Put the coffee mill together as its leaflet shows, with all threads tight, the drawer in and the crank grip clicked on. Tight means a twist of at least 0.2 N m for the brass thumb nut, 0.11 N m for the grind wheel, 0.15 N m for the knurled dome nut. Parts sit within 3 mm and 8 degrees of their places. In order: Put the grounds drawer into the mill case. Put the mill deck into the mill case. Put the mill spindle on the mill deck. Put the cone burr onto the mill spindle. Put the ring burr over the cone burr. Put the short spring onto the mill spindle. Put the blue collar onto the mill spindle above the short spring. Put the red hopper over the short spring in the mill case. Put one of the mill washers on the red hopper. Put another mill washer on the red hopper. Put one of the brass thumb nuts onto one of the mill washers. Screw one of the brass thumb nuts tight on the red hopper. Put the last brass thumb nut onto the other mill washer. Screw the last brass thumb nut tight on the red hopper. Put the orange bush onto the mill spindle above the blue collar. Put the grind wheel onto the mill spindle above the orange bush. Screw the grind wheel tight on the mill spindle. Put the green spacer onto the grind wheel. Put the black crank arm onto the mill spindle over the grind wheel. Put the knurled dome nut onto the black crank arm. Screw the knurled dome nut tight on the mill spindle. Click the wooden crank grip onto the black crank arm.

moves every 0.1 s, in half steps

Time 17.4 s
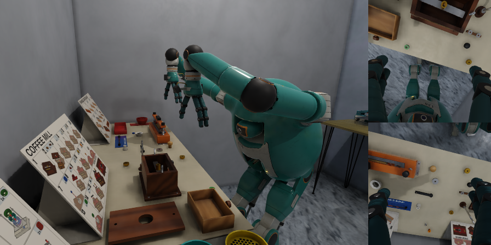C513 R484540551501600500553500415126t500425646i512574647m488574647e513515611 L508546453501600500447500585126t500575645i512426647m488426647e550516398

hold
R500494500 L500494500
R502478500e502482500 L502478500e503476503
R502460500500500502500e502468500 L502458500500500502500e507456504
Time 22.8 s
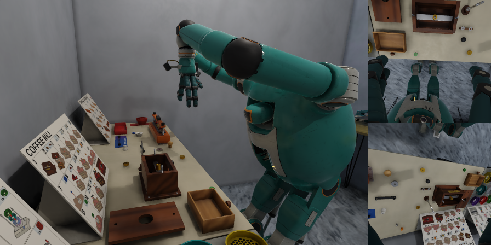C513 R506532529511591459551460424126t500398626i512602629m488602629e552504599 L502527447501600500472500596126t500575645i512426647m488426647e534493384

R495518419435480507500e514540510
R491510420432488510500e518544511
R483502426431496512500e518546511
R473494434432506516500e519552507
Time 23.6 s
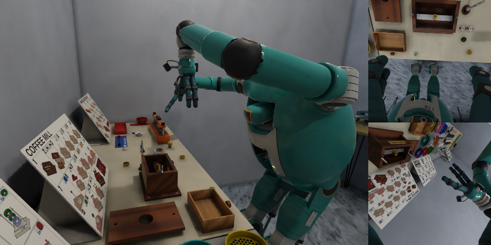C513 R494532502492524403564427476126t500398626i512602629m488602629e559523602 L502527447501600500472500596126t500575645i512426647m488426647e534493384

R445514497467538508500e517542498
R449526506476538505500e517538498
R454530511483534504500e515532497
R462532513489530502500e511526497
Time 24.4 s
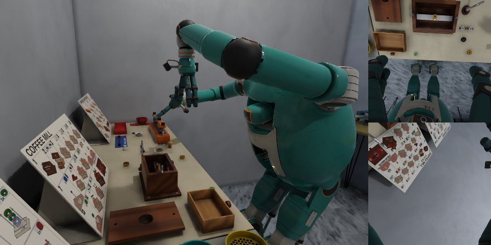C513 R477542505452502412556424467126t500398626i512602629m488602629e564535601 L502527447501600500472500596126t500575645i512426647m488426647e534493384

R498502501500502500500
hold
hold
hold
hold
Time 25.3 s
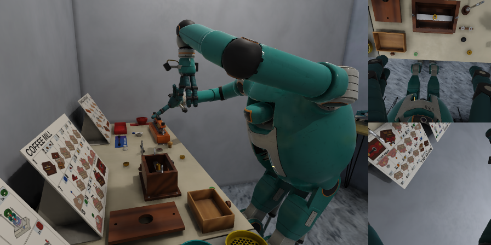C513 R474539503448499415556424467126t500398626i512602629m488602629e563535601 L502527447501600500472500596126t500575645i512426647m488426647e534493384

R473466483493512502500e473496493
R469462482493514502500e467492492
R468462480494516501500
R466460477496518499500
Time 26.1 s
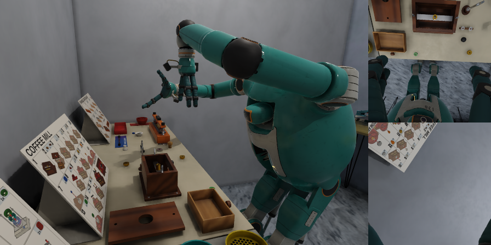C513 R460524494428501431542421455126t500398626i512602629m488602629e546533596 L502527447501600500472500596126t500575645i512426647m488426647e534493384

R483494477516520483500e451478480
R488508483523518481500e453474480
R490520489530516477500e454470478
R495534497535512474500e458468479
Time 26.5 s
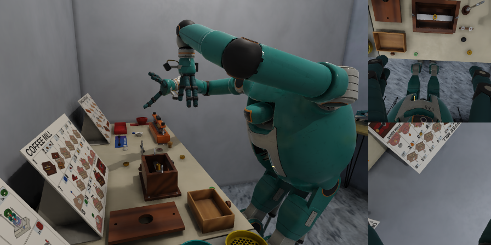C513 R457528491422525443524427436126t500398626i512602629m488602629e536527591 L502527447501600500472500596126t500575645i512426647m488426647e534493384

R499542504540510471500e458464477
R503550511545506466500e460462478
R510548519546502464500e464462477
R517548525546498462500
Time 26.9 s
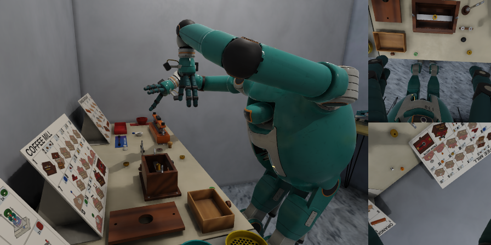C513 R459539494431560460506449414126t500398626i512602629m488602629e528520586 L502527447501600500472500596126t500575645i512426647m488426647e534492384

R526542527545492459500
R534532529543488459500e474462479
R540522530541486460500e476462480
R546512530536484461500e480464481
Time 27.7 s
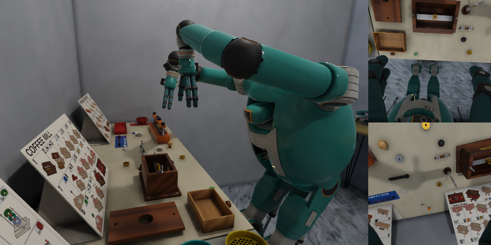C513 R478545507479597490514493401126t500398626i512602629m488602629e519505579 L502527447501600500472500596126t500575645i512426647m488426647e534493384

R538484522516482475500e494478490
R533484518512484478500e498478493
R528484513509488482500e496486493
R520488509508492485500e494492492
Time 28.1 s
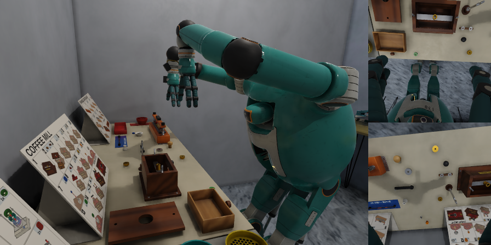C513 R486541511497600499526499403126t500398626i512602629m488602629e519501578 L502527447501600500472500596126t500575645i512426647m488426647e534493384

R511492505504494491500e495496495
R503496503e499498498
Re500500500
R500498500
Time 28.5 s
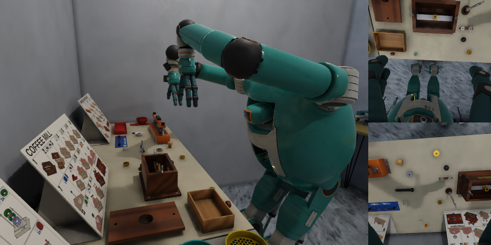C513 R487540512500600500528500404126t500398626i512602629m488602629e518500577 L502527447501600500472500596126t500575645i512426647m488426647e534493384

hold
Rt500501501i500499501m500499501
R506506483t500505505i500494504m500494504 L510504486e509490482
R515516456 L524508463e524476452
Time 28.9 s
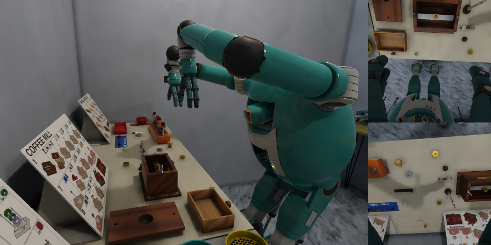C513 R488541509500600500528500404126t500401628i512599631m488599631e518500577 L503527445501600500472500596126t500575645i512426647m488426647e534492382

R524528426t500505504i500495503m500495503 L539512433e544464422
R531536405t500504502 L552518414e558468405
R539542392t500510506i500493504m500493504 L561522404e566488399
R540540388t500502502i500498501m500498501 L563522400e572506400
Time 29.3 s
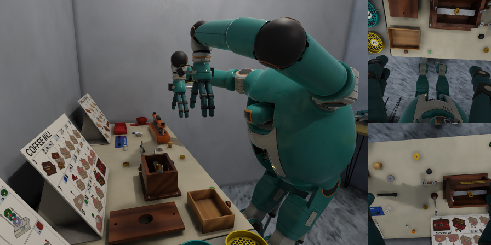C513 R495549488500600500528500404126t500409634i512593635m488593635e507506563 L515531427500600500472500596126t500575645i512426647m488426647e546487363

R540542386500502500500t500506505i500494504m500494504 L563520400
R540542388t500496498i500502499m500502499 L563522400
R539542390498500500500 L561522400
R539542390 L561522400
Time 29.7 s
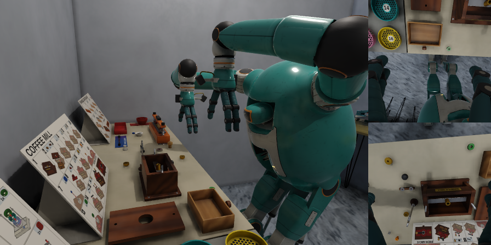C513 R504559464500600501527501404126t500406633i512593634m488593634e497514540 L529536404500600501472499596126t500575645i512426647m488426647e565490343

R539542390498500500500 L563522402
R540542388 L563522400
R540542388 L563520400
R539540390 L561520402
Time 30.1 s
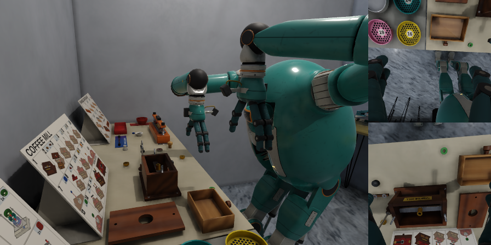C513 R513568439500600501527501404126t500405632i512594634m488594634e496520514 L542541383500600501472499596126t500575645i512426647m488426647e593491331

R540542388498502500500 L563522400498500500500
R540542388e528512394 L563520400
R539542390 L561520404
R539542390 L557518409
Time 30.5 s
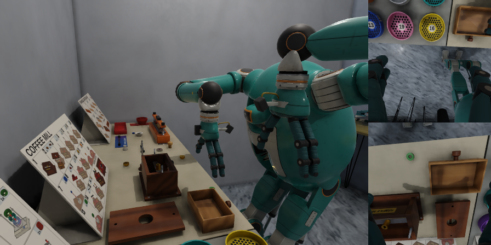C513 R521576418500600501526501403126t500405632i512594634m488594634e502523490 L554545364500600501472499596126t500575645i512426647m488426647e623486333

R534548401 L547516425
R528554418 L534512446
R517556447 L518506469
R506550477 L507502489
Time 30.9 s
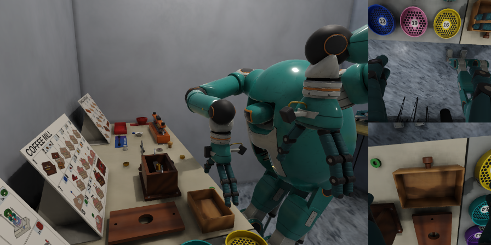C513 R527587400500600501526501403126t500405632i512594634m488594634e512528474 L562548351500600500472500596126t500575645i512426647m488426647e636481338

R499534496
R498516500
R500502500500500500500 L500498500
hold
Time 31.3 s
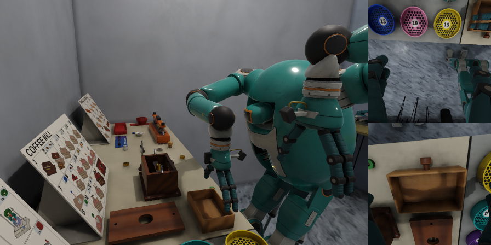C513 R527592400500600500526500403126t500405632i512594634m488594634e513530473 L562547351500600500472500596126t500575645i512426647m488426647e636481338

L500500500
hold
R500506502
R501526506500498500500
R500542508500496500500
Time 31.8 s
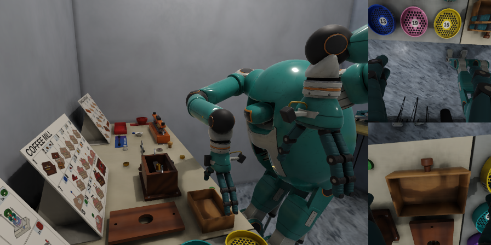C513 R527595401500600500527500404126t500405632i512594634m488594634e513532474 L562548351500600500472500596126t500575645i512426647m488426647e636481338

R501544506500496500500
R501536502
R500522500
hold
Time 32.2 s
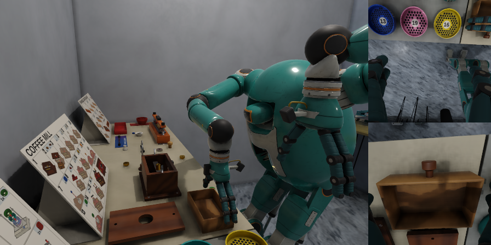C513 R527602401500600500528500404126t500405632i512594634m488594634e514536474 L562548351500600500472500596126t500575645i512426647m488426647e636481338

hold
Rt500501501
Rt500505504i500496502m500496502
hold
Rt500506504i500496502m500496502
Rt500505504i500495504m500495504
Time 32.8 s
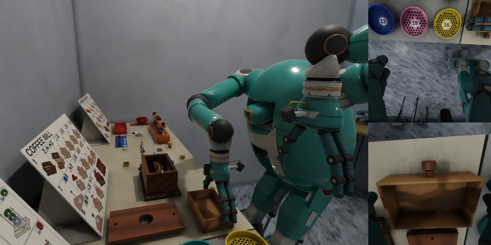C513 R527601401500600500528500404126t500410636i512591636m488591636e514536474 L562548351500600500472500596126t500575645i512426647m488426647e636481338

Rt500504503
Rt500504503i500495503m500495503
Rt500505504i500494504m500494504
Rt500505503
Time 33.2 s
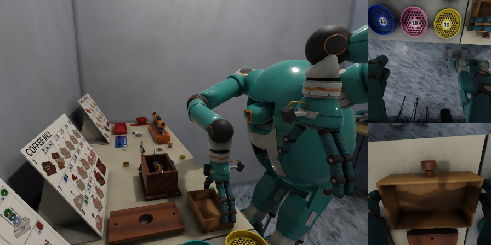C513 R527601401500600500528500404126t500415640i512585640m488585640e514536474 L562548351500600500472500596126t500575645i512426647m488426647e636481338

Rt500501500i500499501m500496503
Rt500509504i500495502m500495502
R500502500t500524508i500484506m500484506
Rt500538510i500473508m500473508
R499484504t500539510i500471509m500472509
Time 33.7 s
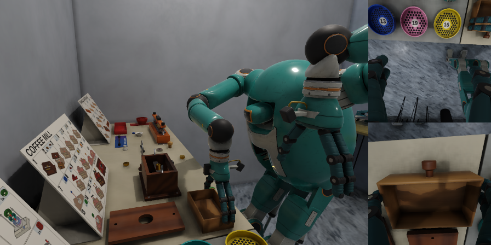C513 R527601401500600500528500404126t500420642i512583641m488583641e514536474 L562548351500600500472500596126t500575645i512426647m488426647e636481338

R497456512m500472509e483474510
R488444540500500498500m500471509e464470539
R476454581501500496500e449482576
R465466609501500496500e444492602
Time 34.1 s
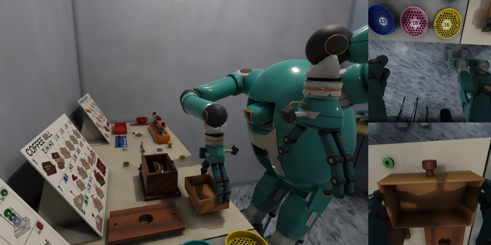C513 R524591413502600500528500404126t500420642i512583641m488583641e507531483 L562548351500600500472500596126t500575645i512426647m488426647e636481338

R463472619501500496500e450492611 Le499508496
R464476621503500495500e459492616
R465476619503500495500e470488616
R465478617503500497500
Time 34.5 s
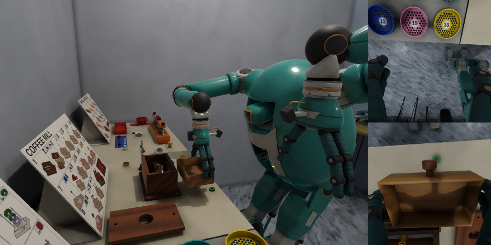C513 R516585439504600501528500404126t500420642i512583641m488583641e498529508 L562548351500600500472500596126t500575645i512426647m488426647e636482338

R469484612503500497500
R475502585503500497500
R485526546
R494530515
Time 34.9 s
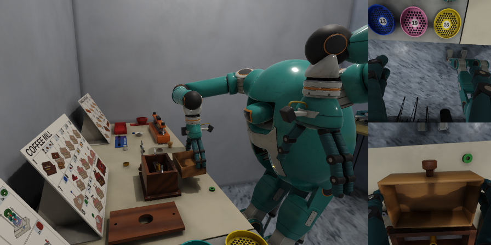C513 R511588454506600502528500404126t500420642i512583641m488583641e497529527 L562548351500600500472500596126t500575645i512426647m488426647e636482338

R499514504502500499500
R500502500
hold
hold
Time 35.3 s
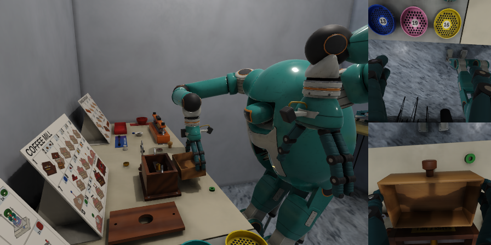C513 R511588454507600503528501404126t500420642i512583641m488583641e497530527 L562548351500600500472500596126t500575645i512426647m488426647e636482338

R496510499t500537509i500470509
R491526496500498502500
R487534495
R486532497500498502500
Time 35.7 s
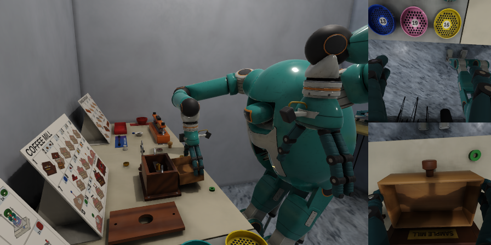C513 R509594454506600503529501404126t500420642i512583641m488583641e498532526 L562548351500600500472500596126t500575645i512426647m488426647e636482338

R490522498
R496510499
hold
hold
R496504499498500501500
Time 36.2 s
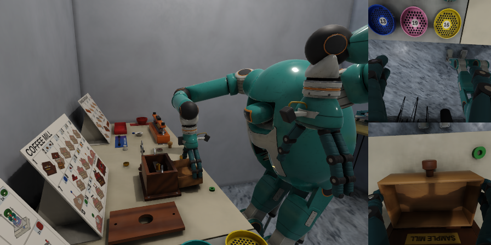C513 R509596453506600503530501405126t500420642i512583641m488583641e498533526 L562548351500600500472500596126t500575645i512426647m488426647e636482338

R493508496497500503500
R491506496499500506500
R491504496499500506500
R488502497499500506500
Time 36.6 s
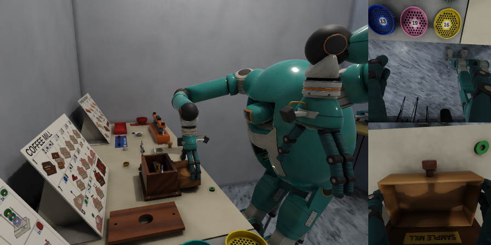C513 R507598453503600501530500405126t500420642i512583641m488583641e498534526 L562548351500600500472500596126t500575645i512426647m488426647e636482338

R488502497499500506500
R492502498t500536509i500469510
hold
hold
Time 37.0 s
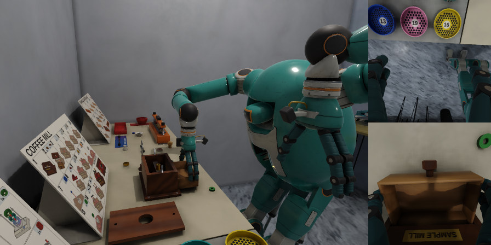C513 R505598452500600501530501405126t500420642i512583641m488583641e498534526 L562548351500600500472500596126t500575645i512426647m488426647e636482338

hold
R485498494
R471498491
R465500490
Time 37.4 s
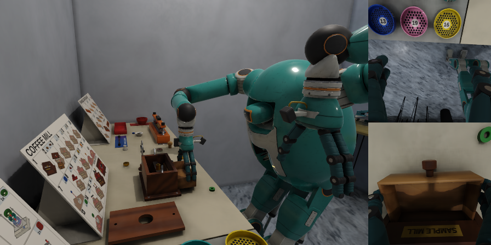C513 R502598451500600501530501405126t500420642i512583641m488583641e498534525 L562548351500600500472500596126t500575645i512426647m488426647e636482338

R469500490
R481498495
hold
R500500500500500502500
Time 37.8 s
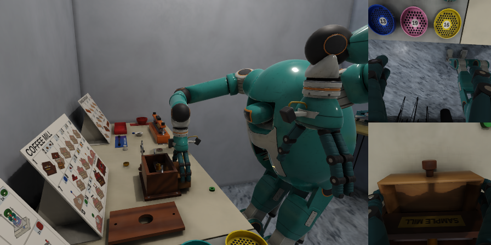C513 R498598450500600501530501405126t500420642i512583641m488583641e498533524 L562548351500600500472500596126t500575645i512426647m488426647e636482338

hold
hold
Rt500526508i500477508m500478508
Rt500509503i500492503m500493503
Rt500499500i500501500m500501500
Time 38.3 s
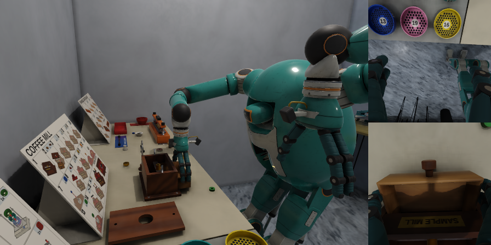C513 R498598450500600500530501405126t500418641i512583641m488583641e498533524 L562548351500600500472500596126t500575645i512426647m488426647e636482338

Rt500499499i500502498m500502498
Rt500498499i500503498m500503498
Rt500497498i500504497m500504497
Rt500489492i500509494m500510494
Rt500491493i500506496m500506496
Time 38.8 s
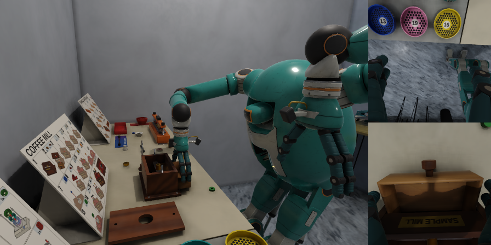C513 R498598450499600500530501405126t500410636i512590636m488591636e498533524 L562548351500600500472500596126t500575645i512426647m488426647e636482338

Ri500503498
hold
R502500500
R519500505496498509500
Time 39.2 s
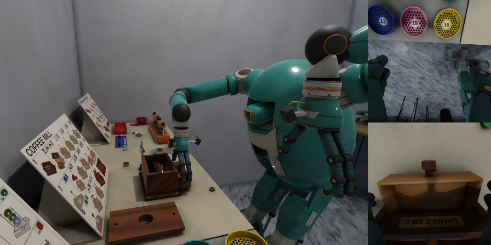C513 R498598450499600500530501405126t500407633i512592635m488592635e498533524 L562548351500600500472500596126t500575645i512426647m488426647e636482338

R536500511493494519500
R546500515492492523500t500500501
R546500513493492521500e501500515
R542500512493494521500e500500510
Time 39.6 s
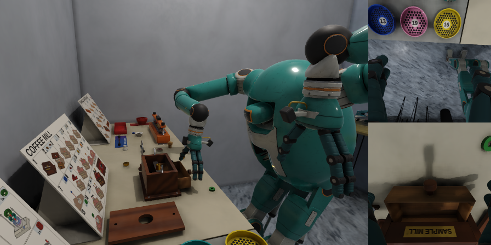C513 R506598453485599495534500406126t500406634i512592635m488592635e498534528 L562548351500600500472500596126t500575645i512426647m488426647e636482338

R537498509493494519500
R523500506496496509500
R508500502
R500500500500500500500
R500500500
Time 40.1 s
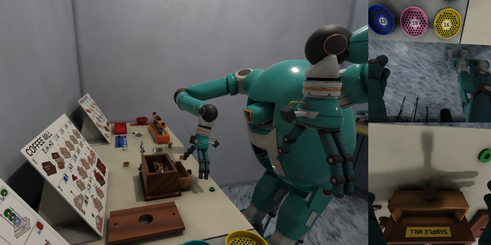C513 R511598454476597491537500407126t500407634i512592635m488592635e498535529 L562548351500600500472500596126t500575645i512426647m488426647e636482338

hold
Rt500508506i500496504m500496503
Rt500516511i500488509m500489508
Rt500516510i500487509m500487509
Rt500516506i500485508m500487508
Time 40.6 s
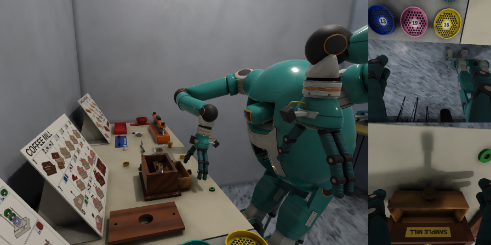C513 R511598454476597491537500407126t500422644i512581643m488582642e498535529 L562548351500600500472500596126t500575645i512426647m488426647e636482338

Rt500511502i500485504m500487505
Rt500503500i500498501m500499500
Rt500502501i500496502m500495502
Rt500491497i500496500m500494501
